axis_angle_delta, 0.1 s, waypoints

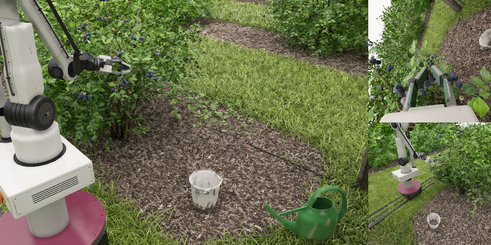R 548 145 794, 94 -10 -33, -34 -48 -81, 10. Camera -302 -1198 1335, 59 65 -47, 74 -67 0

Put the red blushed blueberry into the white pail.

position: -3.3 -3.5 0.7; rotation: 0.50 -0.25 -0.83 0.9; gripper: 0.8
